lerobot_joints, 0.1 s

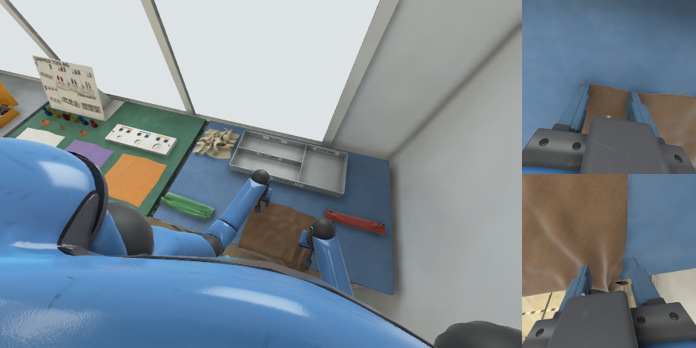R joints -23 -17 110 1 -97 23, 294 -118 51, -7 0 -100, 0 -100 0, 54. L joints -13 4 83 0 -87 13, 447 129 14, 0 0 -100, 0 -100 0, 54. Torso joints 806. Base. Camera 94 19 896, 49 15 -86, 29 -96 0
{"right_j1.pos": -23.3, "right_j2.pos": -16.8, "right_j3.pos": 110.1, "right_j4.pos": 1.4, "right_j5.pos": -97.0, "right_j6.pos": 23.5, "right_grip.pos": 57, "left_j1.pos": -13.1, "left_j2.pos": 4.0, "left_j3.pos": 82.9, "left_j4.pos": 0.1, "left_j5.pos": -86.8, "left_j6.pos": 13.2, "left_grip.pos": 58, "t1.pos": 806.1, "forward.pos": 0.0, "left.pos": 0.0, "turn_left.pos": 0.0}

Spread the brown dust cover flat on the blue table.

{"right_j1.pos": -20.2, "right_j2.pos": -12.4, "right_j3.pos": 106.4, "right_j4.pos": 1.1, "right_j5.pos": -96.7, "right_j6.pos": 20.3, "right_grip.pos": 57, "left_j1.pos": -13.0, "left_j2.pos": 4.0, "left_j3.pos": 82.4, "left_j4.pos": 0.3, "left_j5.pos": -86.5, "left_j6.pos": 13.1, "left_grip.pos": 58, "t1.pos": 805.8, "forward.pos": 0.1, "left.pos": -0.2, "turn_left.pos": 0.0}
